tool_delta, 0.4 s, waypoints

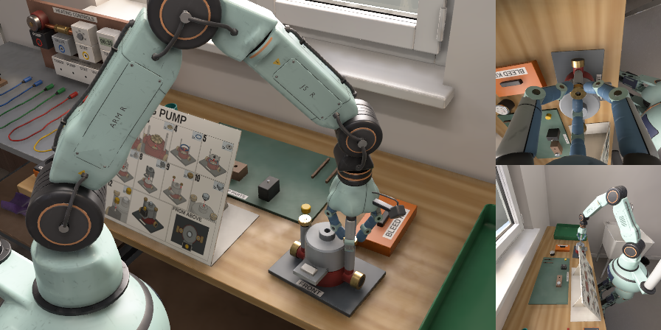R 144 799 832, 0 100 1, -96 0 -29, 21, tips 0 -18 146, 14 10 147, -19 9 147. Base. Camera 936, -4 59 80, 100 7 0

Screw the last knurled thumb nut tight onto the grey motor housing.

R501499500500501439510t500495500i504502500m496502500 B500500500
